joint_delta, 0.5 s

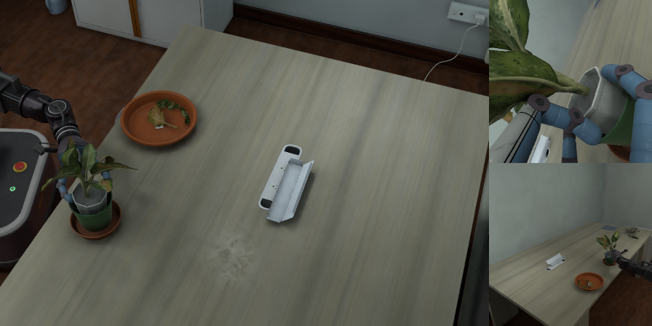R joints 26 46 46 -87 -37 -93, 638 -454 133, 45 -89 -3, -2 3 -100, 66, tips 0 22 97, 44 23 147, -45 24 148. Torso joints 323. Camera 1061 -1453 1389, -3 65 -76, 100 4 0

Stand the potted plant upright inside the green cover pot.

R500500500502500499524t500506505i513507499m489506499
